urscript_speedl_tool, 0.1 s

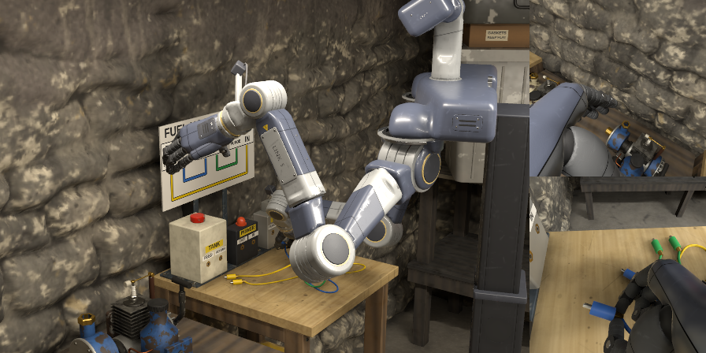R 58 849 2142, -37 86 36, 85 15 50, 0, tips 17 35 106, 19 54 108, 7 45 65, -10 42 58, -22 41 53. L -139 391 1511, -11 70 70, 98 -4 19, 96, tips 15 12 123, 21 -106 124, 4 -106 125, -13 -107 122, -28 -104 102. Base. Camera 907, 0 28 96, 100 0 0

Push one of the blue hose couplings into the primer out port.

speedl(in_tool([0.023, -0.186, 0.054, 0.78, -0.54, -0.41]), a=5) # right
rq_move(255) # right
set_thumb([0.006, 0.014, 0.001]) # right
set_index([0.002, -0.012, -0.003]) # right
set_middle([0.000, 0.000, 0.000]) # right
set_ring([0.000, 0.000, 0.000]) # right
set_little([0.000, 0.000, 0.000]) # right
speedl(in_tool([0.000, 0.000, 0.000, 0.00, 0.00, 0.00]), a=5) # left
rq_move(0) # left
set_thumb([0.000, 0.000, 0.000]) # left
set_index([0.000, 0.000, 0.000]) # left
set_middle([0.000, 0.000, 0.000]) # left
set_ring([0.000, 0.000, 0.000]) # left
set_little([0.000, 0.000, 0.000]) # left
set_base([0.000, 0.000, 0.00])
